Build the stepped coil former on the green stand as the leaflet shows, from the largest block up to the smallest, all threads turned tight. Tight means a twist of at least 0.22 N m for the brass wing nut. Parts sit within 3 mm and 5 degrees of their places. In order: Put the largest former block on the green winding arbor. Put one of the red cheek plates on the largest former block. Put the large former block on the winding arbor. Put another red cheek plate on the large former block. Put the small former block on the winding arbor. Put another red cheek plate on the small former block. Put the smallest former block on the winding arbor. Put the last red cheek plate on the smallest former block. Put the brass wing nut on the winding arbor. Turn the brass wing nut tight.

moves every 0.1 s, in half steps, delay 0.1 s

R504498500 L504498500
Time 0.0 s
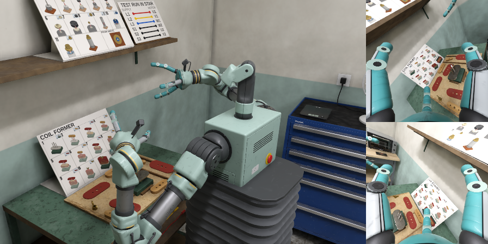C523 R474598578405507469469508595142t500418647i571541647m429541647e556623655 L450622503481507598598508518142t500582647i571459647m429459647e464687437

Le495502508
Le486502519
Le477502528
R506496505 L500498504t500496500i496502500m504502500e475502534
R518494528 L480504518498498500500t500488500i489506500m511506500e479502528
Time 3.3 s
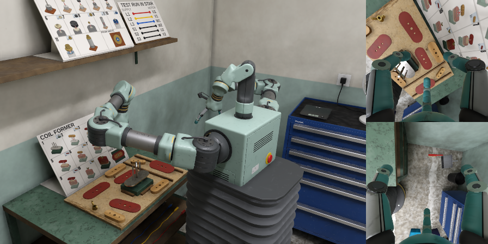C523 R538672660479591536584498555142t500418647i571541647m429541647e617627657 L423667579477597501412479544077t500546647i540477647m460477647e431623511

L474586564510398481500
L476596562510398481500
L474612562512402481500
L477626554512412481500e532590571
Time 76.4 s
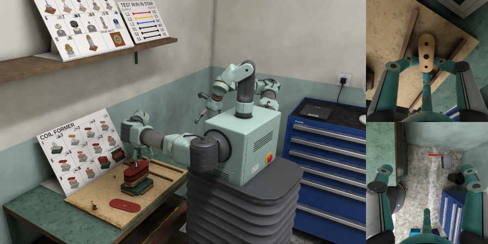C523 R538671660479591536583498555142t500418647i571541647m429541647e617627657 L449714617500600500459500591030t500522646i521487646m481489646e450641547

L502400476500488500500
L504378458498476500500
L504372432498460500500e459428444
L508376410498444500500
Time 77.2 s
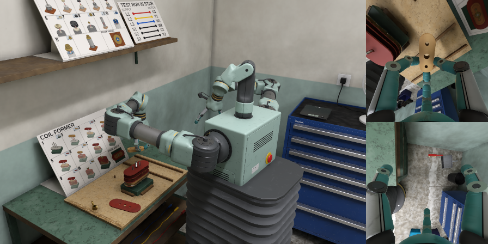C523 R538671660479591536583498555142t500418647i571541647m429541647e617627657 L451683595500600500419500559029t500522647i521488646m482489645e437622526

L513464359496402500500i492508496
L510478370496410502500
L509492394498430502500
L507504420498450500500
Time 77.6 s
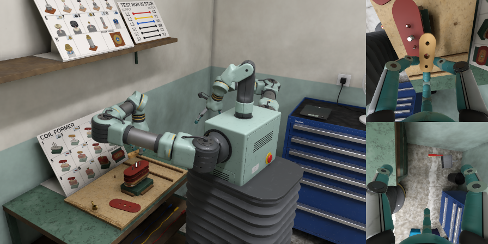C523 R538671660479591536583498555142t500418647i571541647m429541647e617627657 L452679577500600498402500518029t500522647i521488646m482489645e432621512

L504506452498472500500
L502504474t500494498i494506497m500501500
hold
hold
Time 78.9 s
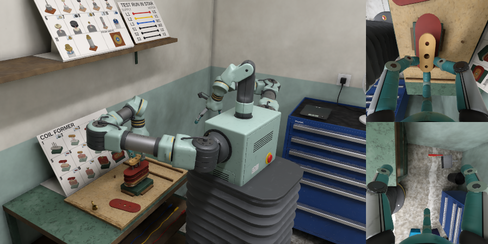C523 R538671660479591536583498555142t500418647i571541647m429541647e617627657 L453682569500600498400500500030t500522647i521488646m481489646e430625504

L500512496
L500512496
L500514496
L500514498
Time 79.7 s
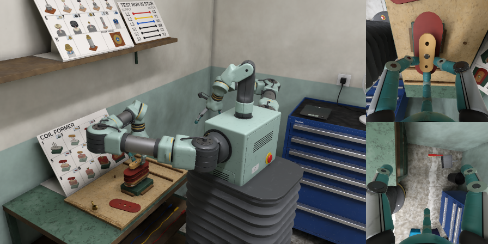C523 R538671660479591536583498555142t500418647i571541647m429541647e617627657 L453686569500600498400500500030t500522647i521488646m481489646e429628504

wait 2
L502506496
L502512496
L500516496
L500512496t500495498i495505498
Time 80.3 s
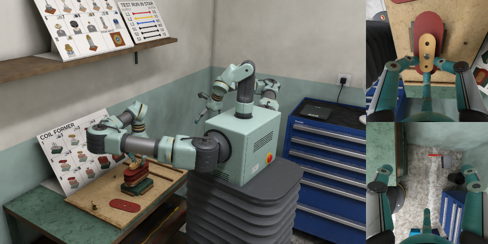C523 R538671660479591536583498555142t500418647i571541647m429541647e617627657 L453687569500600498400500500030t500522647i521488646m481489646e429629504

L500508498t500498499i498502499m500501500
Lt500501500i501500500m499500500
Lt500502500i502499500m498499500
Lt500503500i503499500m497498500
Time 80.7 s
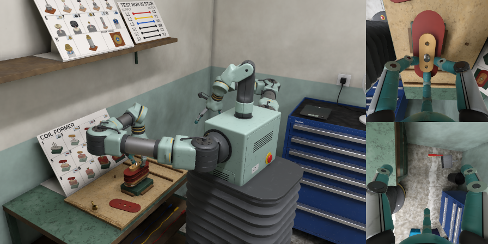C523 R538671660479591536583498555142t500418647i571541647m429541647e617627657 L453689569500600498400500500032t500523647i522487647m481489646e429630504

Lt500504500i504498500m496497500
Lt500508500i505497500m495497500
Lt500508500i502499500
Lt500507500m497498501
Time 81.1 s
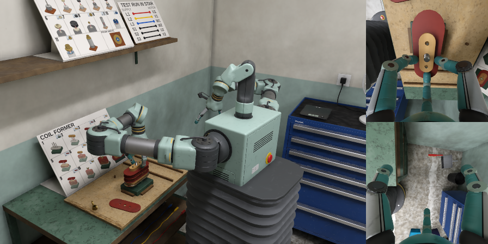C523 R538671660479591536583498555142t500418647i571541647m429541647e617627657 L453689569500600498400500500043t500529647i527485647m476486646e429630504

Lt500502500m497499501
Lt500498500m497499501
Lm497498501
Lm497498501
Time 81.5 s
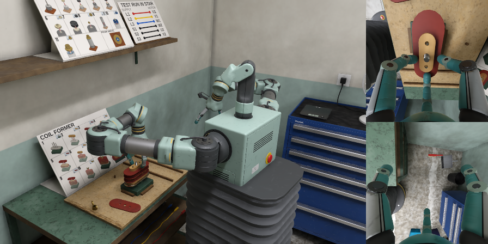C523 R538671660479591536583498555142t500418647i571541647m429541647e617627657 L453689569500600498400500500045t500531647i526485647m474485646e429630504

hold
Lm497498501
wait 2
L501472492502502502500t500508500i507496500m489494500
L498450482503506506500t500517500i515491500m480488500
L490438453511526515500t500517500i515491500m482489499
L483446418516550524500m492495500
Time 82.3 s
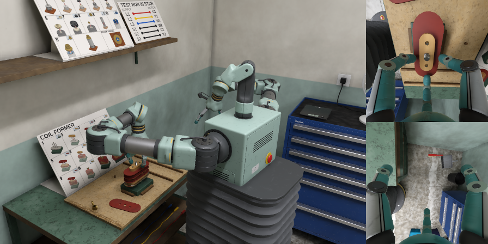C523 R537671660479591536583498555142t500418647i571541647m429541647e617627657 L453686568499600499400499501063t500539647i533481647m464479647e429628503

L476470391518570526500t500504500m499500500
L471494377512582523500
L467522373499586512500
L467548377488586503500
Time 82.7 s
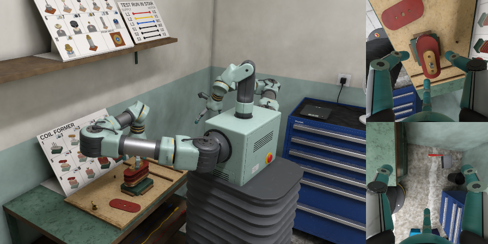C523 R538671660479591536583498555142t500418647i571541647m429541647e617627657 L448680553487599510408484535083t500549647i542475647m456475647e429623479

L470574389481578492500m501500500
L474594405479568486500
L480606428481548484500
L487606449485532487500
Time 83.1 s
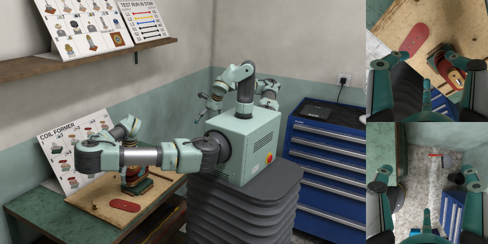C523 R537671659479591536583498555142t500418647i571541647m429541647e617627657 L444690537492600506427490568083t500549647i542475647m457475647e431627466

L493590469491518491500
L497570484
L499542492
hold
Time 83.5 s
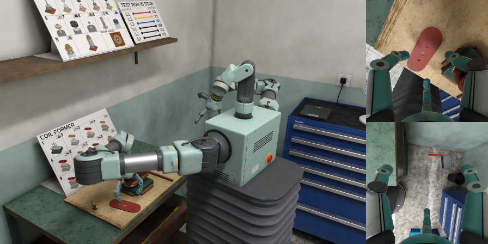C523 R537671660479591536583498555142t500418647i571541647m429541647e617627657 L442705531499600500437499578083t500549647i542475647m457475647e431633462

L502506498500500500500
hold
hold
hold
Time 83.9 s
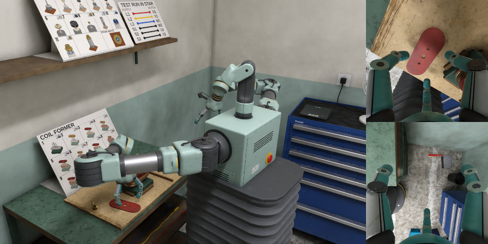C523 R537671660479591536583498555142t500418647i571541647m429541647e617627657 L442708531499600500437500578083t500549647i542475647m457475647e431635462

hold
hold
L502498500
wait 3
L500510500
L500520500
L500530500
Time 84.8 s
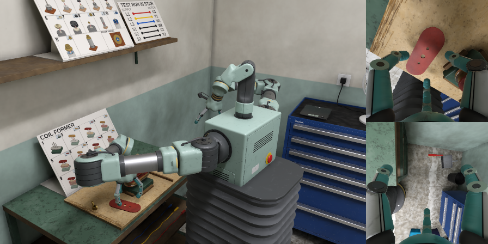C523 R537671660479591536583498555142t500418647i571541647m429541647e617627657 L442709531499600500437500578083t500549647i542475647m457475647e431636463

L502532500
L502528500
L502520498
L500512498500500500500
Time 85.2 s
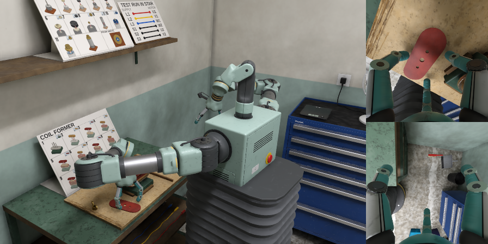C523 R537671660479591536583498555142t500418647i571541647m429541647e617627657 L442713531500600500437500578083t500549647i542475647m457475647e431638464

hold
hold
Lt500496500i496502500m504502500
Lt500488500i490506500m510506500
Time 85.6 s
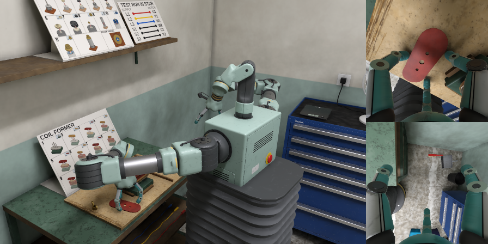C523 R537671660479591536583498555142t500418647i571541647m429541647e617627657 L442715531500600500437500578083t500549647i542475647m457475647e431638464

Lt500488500i490506500m510506500
Lt500495500i499501500m510506500
Lt500495500i502499500m505502500
Lm505502500
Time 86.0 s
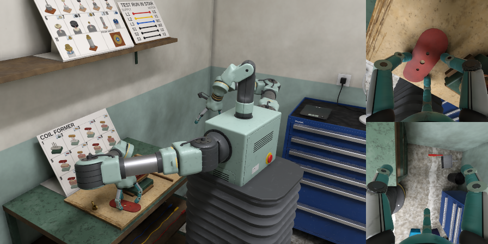C523 R538671660479591536583498555142t500418647i571541647m429541647e617627657 L442715531500600500437500578066t500540647i538478647m465481647e431638464

Lt500496499i494503499m504501499
Lt500493498i489506498m508504498
hold
hold
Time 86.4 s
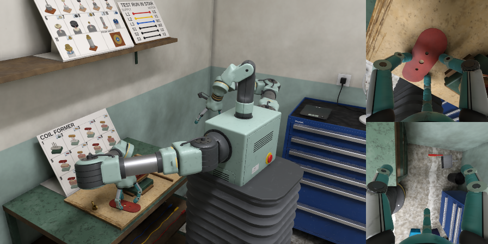C523 R538671660479591536583498555142t500418647i571541647m429541647e617627657 L442715531499600500437500578061t500536646i537478646m468484646e431638464

L502474498
L502444498
L502404498
L502376500500502500500e502432496
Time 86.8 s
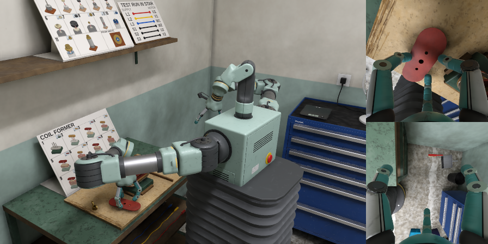C523 R537671660479591536583497555142t500418647i571541647m429541647e617627657 L442711531500600500437500578058t500534646i537478647m469485646e431637464

L505362507500510500500
L509364517500524500500
L513386531500548498500
L518414544500572498500
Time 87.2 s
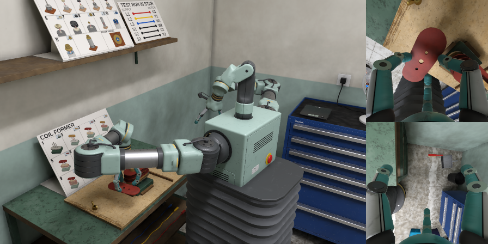C523 R538671659479591536583498555142t500418647i571541647m429541647e617627657 L443688533499600500446499584058t500534646i537478647m469485646e431624464

L521440552500590498500
L521458556500598500500
L521470556500600500500
L521478556500602500500
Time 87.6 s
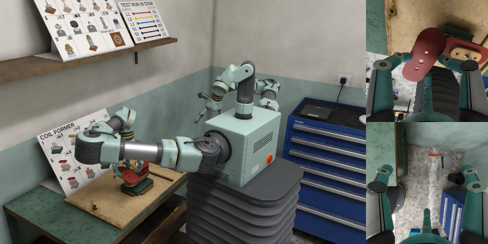C523 R537671660479591536583498555142t500418647i571541647m429541647e617627657 L446681542500600500492500600058t500534646i537478647m469485646e430618473

L521482554500602500500
L521486556502602500500
L521490556502602500500
L521494556502600500500
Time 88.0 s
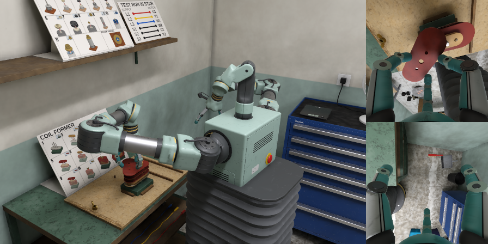C523 R538671660479591536583498555142t500418647i571541647m429541647e617627657 L449678551500600500545500589058t500534646i537478647m469485646e430614483

L521498552502594500500
L520500548502584500500
L517504540502568500500
L513506529502550500500
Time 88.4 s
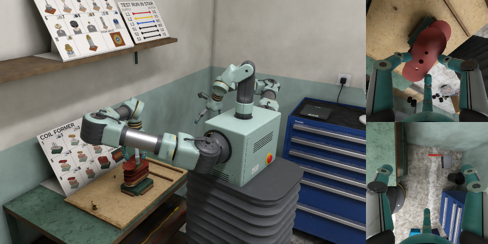C523 R538671660479591536583498555142t500418647i571541647m429541647e617627657 L452679559500600501581499559058t500534646i537478647m469485646e431612492

L509506517500530500500
L505504509500516500500
hold
hold
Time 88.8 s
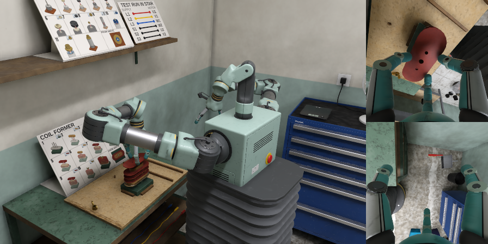C523 R538671660479591536583498555142t500418647i571541647m429541647e617627657 L453680562500600500588500548058t500534646i537478647m469485646e431612495

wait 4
L500498496
hold
hold
L500498496
L500500496498502500500
L500504496
L500508496
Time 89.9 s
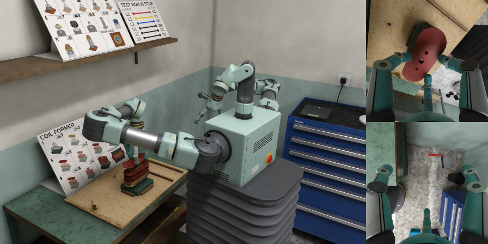C523 R538671660479591536583498555142t500418647i571541647m429541647e617627657 L453680562500600500588500547058t500534646i537478647m469485646e431612495

L502510496500502500500
L502512496
L502512496
L500512496
